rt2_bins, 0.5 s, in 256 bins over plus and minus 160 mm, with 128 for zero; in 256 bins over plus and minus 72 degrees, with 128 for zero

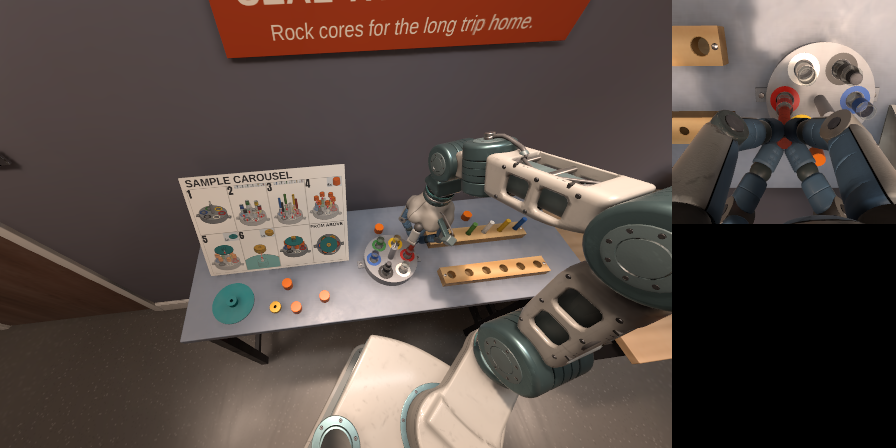R 422 195 142, 0 0 -100, 13 99 0, 8, tips 0 -12 157, 13 0 157, 0 15 157, -14 0 157. Base. Head 31 55. Camera 2 200 714, 49 29 -82, 51 -86 0

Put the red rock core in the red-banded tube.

0 128 128 93 128 128 128 255 128 128 128 128 128 128 128 128 128 128 128 128 128 128 128 128 128
